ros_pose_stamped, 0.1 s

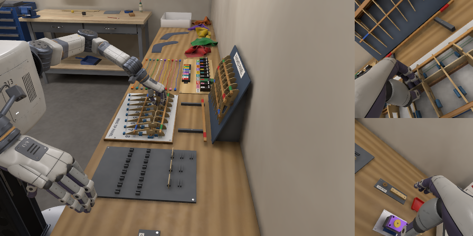R 450 -396 263, 0 -1 -100, 100 0 0, 96, tips 15 -12 123, 21 106 124, 4 106 125, -13 107 122, -28 104 102. L 522 373 29, 6 -1 -100, -100 1 -6, 5, tips 14 -37 124, 23 -57 125, 6 -56 125, -10 -42 56, -22 -42 51. Base. Camera 691 -707 646, -6 84 -54, 100 7 1
right_pose: {position: {x: 0.4501, y: -0.3964, z: 0.2626}, orientation: {x: 0.707, y: 0.707, z: -0.001, w: 0.004}}
right_gripper: {position: 0.0960}
right_thumb: {thumb_x: 0.0149, thumb_y: -0.0120, thumb_z: 0.1231}
right_index: {index_x: 0.0211, index_y: 0.1056, index_z: 0.1242}
right_middle: {middle_x: 0.0039, middle_y: 0.1063, middle_z: 0.1253}
right_ring: {ring_x: -0.0125, ring_y: 0.1067, ring_z: 0.1216}
right_little: {little_x: -0.0281, little_y: 0.1044, little_z: 0.1022}
left_pose: {position: {x: 0.5216, y: 0.3728, z: 0.0288}, orientation: {x: -0.703, y: 0.711, z: -0.024, w: 0.016}}
left_gripper: {position: 0.0045}
left_thumb: {thumb_x: 0.0143, thumb_y: -0.0370, thumb_z: 0.1243}
left_index: {index_x: 0.0232, index_y: -0.0565, index_z: 0.1252}
left_middle: {middle_x: 0.0061, middle_y: -0.0565, middle_z: 0.1248}
left_ring: {ring_x: -0.0105, ring_y: -0.0425, ring_z: 0.0563}
left_little: {little_x: -0.0219, little_y: -0.0415, little_z: 0.0513}
base: {forward: 0.0000, left: 0.0000, turn_left: 0.000}

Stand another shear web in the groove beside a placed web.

right_pose: {position: {x: 0.4499, y: -0.3966, z: 0.2628}, orientation: {x: 0.707, y: 0.707, z: -0.001, w: 0.004}}
left_pose: {position: {x: 0.5219, y: 0.3727, z: 0.0291}, orientation: {x: -0.702, y: 0.711, z: -0.024, w: 0.016}}
left_gripper: {position: 0.0106}
left_thumb: {thumb_x: 0.0143, thumb_y: -0.0340, thumb_z: 0.1243}
left_index: {index_x: 0.0232, index_y: -0.0605, index_z: 0.1252}
left_middle: {middle_x: 0.0061, middle_y: -0.0591, middle_z: 0.1249}
left_ring: {ring_x: -0.0105, ring_y: -0.0405, ring_z: 0.0583}
left_little: {little_x: -0.0219, little_y: -0.0405, little_z: 0.0533}
base: {forward: 0.0000, left: 0.0003, turn_left: 0.000}
